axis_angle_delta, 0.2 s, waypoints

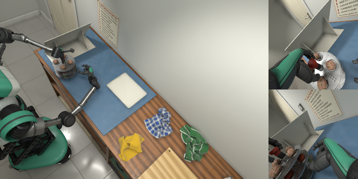R 620 52 106, -45 86 -24, 89 46 0, 30, tips 15 15 125, 15 78 126, 6 44 74, -10 40 66, -21 39 60. L 531 152 200, 2 3 -100, -37 -93 -4, 56, tips 15 -12 124, 24 -82 126, 6 -83 125, -10 -39 64, -22 -40 59. Base. Camera 227 -820 1354, 42 31 -85, 74 -65 13

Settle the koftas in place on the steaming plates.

right position: 0.0 0.0 0.0; gripper: 3.1; thumb: 0.0 0.0 0.0; index: 0.0 0.0 0.0; middle: 0.0 0.0 0.0; ring: 0.0 0.0 0.0; little: 0.0 0.0 0.0
left position: 0.0 0.0 1.7; thumb: 0.0 0.0 0.0; middle: 0.0 0.0 0.0; ring: 0.0 0.0 0.1; little: 0.0 0.0 0.0
base: 0.0 0.0 0.0
